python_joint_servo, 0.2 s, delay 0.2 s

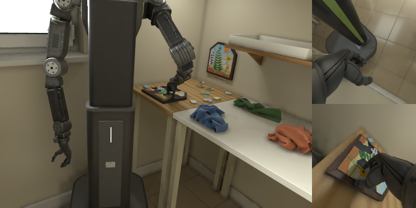R joints -60 14 28 118 68 -40 -59, 155 -357 831, 1 -2 -100, 95 32 0, 23, tips 14 15 105, 13 63 106, 5 38 53, -8 36 47, -18 35 43. L joints -7 15 -105 26 -21 -12 35, -64 266 530, -8 60 -80, 6 80 60, 40, tips 13 -13 104, 18 -66 105, 3 -66 106, -10 -66 102, -23 -68 92. Torso joints 854. Base. Camera -1234 24 1335, 91 -19 -37, -18 -98 8
right.servo_j([-1.053, 0.244, 0.495, 2.059, 1.185, -0.693, -1.030])
right.gripper.move(0.023)
right.move_thumb(0.014, 0.015, 0.105)
right.move_index(0.013, 0.063, 0.106)
right.move_middle(0.005, 0.038, 0.053)
right.move_ring(-0.008, 0.036, 0.047)
right.move_little(-0.018, 0.035, 0.043)
left.servo_j([-0.116, 0.260, -1.825, 0.452, -0.374, -0.215, 0.613])
left.gripper.move(0.040)
left.move_thumb(0.013, -0.013, 0.104)
left.move_index(0.018, -0.066, 0.105)
left.move_middle(0.003, -0.066, 0.106)
left.move_ring(-0.010, -0.066, 0.102)
left.move_little(-0.023, -0.068, 0.092)
torso.move(0.854)
base.move(0.000, 0.000, 0.000)

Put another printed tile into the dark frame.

right.servo_j([-1.060, 0.245, 0.503, 2.080, 1.177, -0.702, -1.011])
right.gripper.move(0.025)
right.move_thumb(0.014, 0.013, 0.105)
right.move_index(0.013, 0.064, 0.106)
right.move_middle(0.005, 0.038, 0.054)
right.move_ring(-0.008, 0.036, 0.048)
right.move_little(-0.018, 0.035, 0.044)
left.move_little(-0.023, -0.067, 0.092)
